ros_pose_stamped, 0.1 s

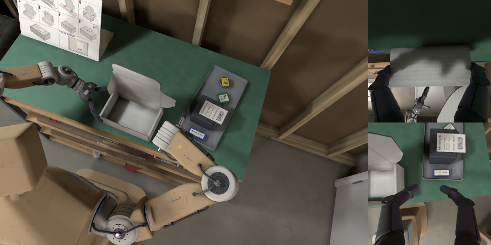R 422 -332 182, 48 -7 -88, -15 -99 -1, 44, tips 0 -31 146, 0 30 146. L 470 16 42, -5 -84 -53, 100 -6 0, 126, tips 0 85 138, 0 -83 140. Base. Camera 39 -371 1230, 37 3 -93, 32 -94 9
right_pose: {position: {x: 0.4221, y: -0.3316, z: 0.1819}, orientation: {x: 0.966, y: -0.073, z: 0.249, w: 0.016}}
right_gripper: {position: 0.0442}
right_thumb: {thumb_x: 0.0000, thumb_y: -0.0308, thumb_z: 0.1458}
right_index: {index_x: 0.0000, index_y: 0.0300, index_z: 0.1464}
left_pose: {position: {x: 0.4705, y: 0.0164, z: 0.0417}, orientation: {x: 0.638, y: 0.599, z: -0.353, w: 0.330}}
left_gripper: {position: 0.1261}
left_thumb: {thumb_x: 0.0000, thumb_y: 0.0852, thumb_z: 0.1382}
left_index: {index_x: 0.0000, index_y: -0.0833, index_z: 0.1396}
base: {forward: 0.0000, left: 0.0000, turn_left: 0.000}

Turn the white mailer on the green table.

right_pose: {position: {x: 0.4253, y: -0.3586, z: 0.1868}, orientation: {x: 0.963, y: -0.082, z: 0.255, w: 0.024}}
right_thumb: {thumb_x: 0.0000, thumb_y: -0.0307, thumb_z: 0.1466}
right_index: {index_x: 0.0000, index_y: 0.0296, index_z: 0.1464}
left_pose: {position: {x: 0.4860, y: 0.0013, z: 0.0400}, orientation: {x: 0.645, y: 0.593, z: -0.355, w: 0.327}}
left_thumb: {thumb_x: 0.0000, thumb_y: 0.0654, thumb_z: 0.1464}
left_index: {index_x: 0.0000, index_y: -0.0479, index_z: 0.1495}
